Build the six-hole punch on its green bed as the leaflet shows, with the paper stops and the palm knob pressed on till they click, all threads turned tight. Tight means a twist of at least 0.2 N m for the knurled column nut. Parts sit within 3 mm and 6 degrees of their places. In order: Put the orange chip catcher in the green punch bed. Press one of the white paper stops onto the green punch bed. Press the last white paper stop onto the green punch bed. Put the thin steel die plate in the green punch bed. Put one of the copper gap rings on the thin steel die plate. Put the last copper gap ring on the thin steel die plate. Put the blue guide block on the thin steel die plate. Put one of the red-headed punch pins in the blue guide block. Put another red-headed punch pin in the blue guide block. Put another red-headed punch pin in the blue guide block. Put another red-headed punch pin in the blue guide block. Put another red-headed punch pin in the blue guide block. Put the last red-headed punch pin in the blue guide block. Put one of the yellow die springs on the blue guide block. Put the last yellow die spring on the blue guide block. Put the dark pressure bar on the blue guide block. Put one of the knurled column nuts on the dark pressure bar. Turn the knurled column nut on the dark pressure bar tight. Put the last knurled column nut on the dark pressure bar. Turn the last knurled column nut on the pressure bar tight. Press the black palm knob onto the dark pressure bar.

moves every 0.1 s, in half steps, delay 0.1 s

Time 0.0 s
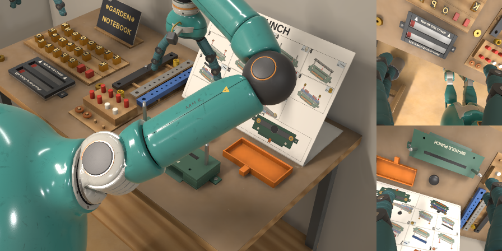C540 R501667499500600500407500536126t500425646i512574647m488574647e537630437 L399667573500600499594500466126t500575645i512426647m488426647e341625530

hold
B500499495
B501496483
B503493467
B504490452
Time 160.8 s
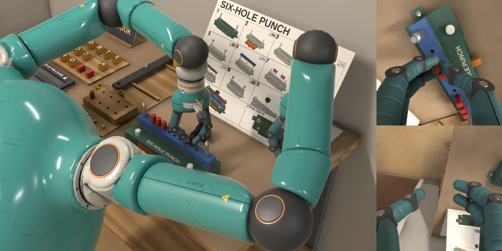C540 R555677439500600499413500550040t500471646i512528646m488528646e536649374 L503707487499600500405499470002t500510645i512492647m488490647e455653544

L500510500
L500506500
hold
hold
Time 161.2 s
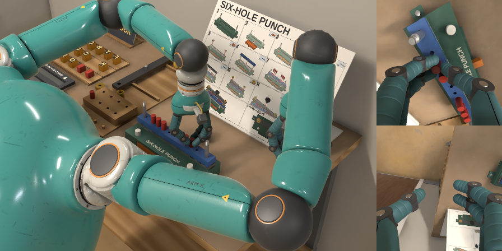C540 R555677439500600499413500550040t500471646i512528646m488528646e536649374 L503709487499600500405499470002t500510645i512492647m488490647e455653544

Lt500497499i500502499m500503499
Lt500499500i500501500m500501500
Lt500501500i500499500m500499500
Lt500503500i500497500m500497500
Lt500504500i500496500m500496500
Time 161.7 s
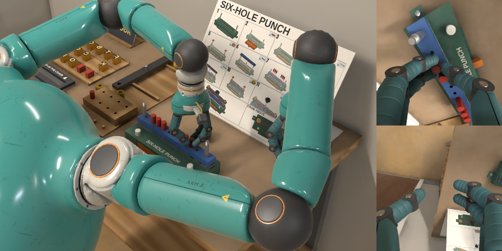C540 R555677439500600499413500550040t500471646i512528646m488528646e536649374 L503709487499600500405499470003t500510646i512491647m488489647e455653544

Lt500507500i500492500m500493500
Lt500509500i500489500m500491500
Li500492500m500494500
hold
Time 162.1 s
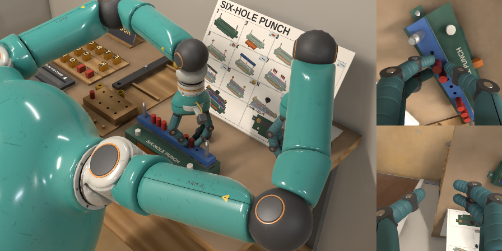C540 R555677439500600499413500550040t500471646i512528646m488528646e536649374 L503709487499600500405499470017t500517646i512484647m488483647e455653544

hold
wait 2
L500496500
L500482500
L494464505
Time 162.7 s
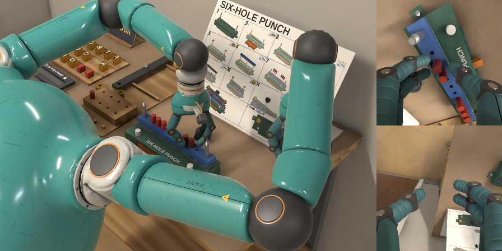C540 R555677439500600499413500550040t500471646i512528646m488528646e536649374 L503708487499600500405499470025t500522646i512479647m488480647e455653544

L481444516500498500500
L461442534500496500500
L436456553500496500500
L421478567499494502500
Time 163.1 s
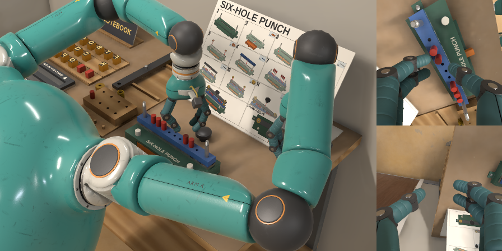C540 R556677439500600499413500550040t500471646i512528646m488528646e536649374 L499698491500600500405500469025t500522646i512479647m488480647e451648547

L416492573499492502500e421496577
L415498572499492502500e415498572
L415498572500494500500e409502566
L415498572502494501500e404502560
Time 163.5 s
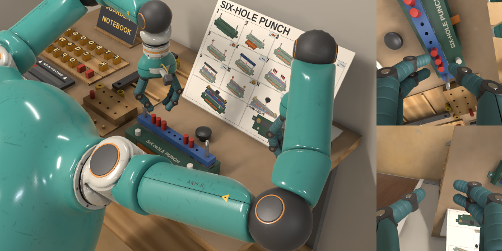C540 R556677439500600499413500550040t500471646i512528646m488528646e536649374 L478695507500600499407500463025t500522646i512479647m488479647e429647567

L415500572500494503500
L415498572499492502500
L415498572499492502500
L415500572502494501500e376504527
